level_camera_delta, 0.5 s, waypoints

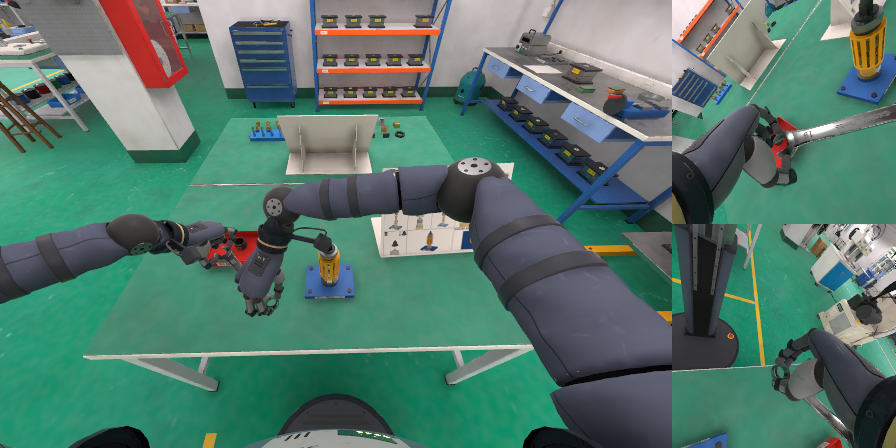R -141 496 218, 0 100 -3, -52 -2 -86, 19, tips 15 28 124, 23 61 126, 7 64 125, -10 43 56, -22 42 51. L -294 511 353, 1 100 2, -43 2 -90, 23, tips 15 -21 107, 16 -74 108, 7 -45 63, -10 -43 56, -22 -42 51. Base. Head 0 48. Camera 687, 0 74 67, 100 0 0

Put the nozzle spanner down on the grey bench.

R500621501500500500485t504526491i498489496m499486494r500500500l500500500 L500622500500500500485t501487494i502514495r500501500l500500500 B500500500
